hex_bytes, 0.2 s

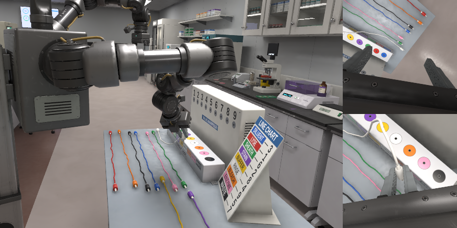R 67 366 1069, 38 76 53, 91 -19 -38, 15. L -155 86 1418, 0 100 0, -56 0 83, 110. Base. Camera 519, 1 25 97, 100 -5 0

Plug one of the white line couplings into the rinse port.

8D680589277F984903FFF800800800800800800000800800800
